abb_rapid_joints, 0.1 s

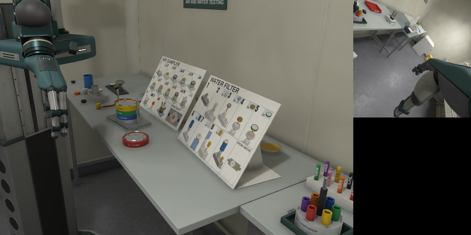R joints 34 29 121 -7 -12, 499 -283 1166, -5 -11 -99, 91 -41 0, 96, tips 15 -12 123, 21 106 124, 4 106 125. Torso joints 902. Base. Camera 1054 -658 1412, -51 78 -36, 84 55 0
MoveAbsJ [33.5,29.3,120.6,-7.5,-11.8], vmax, fine, tool0;
g_MoveTo 96.0;
Set_thumb [15.3,-12.3,122.9];
Set_index [21.1,105.9,124.1];
Set_middle [4.2,106.4,124.9];
Set_torso [902.0];
Set_base [0.0,0.0,0.0];

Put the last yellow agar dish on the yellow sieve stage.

MoveAbsJ [33.5,29.2,120.8,-7.6,-11.8], vmax, fine, tool0;
Set_thumb [15.2,-12.0,123.4];
Set_index [21.8,106.2,123.8];
Set_middle [4.2,106.1,124.9];
Set_base [32.4,1.8,7.0];
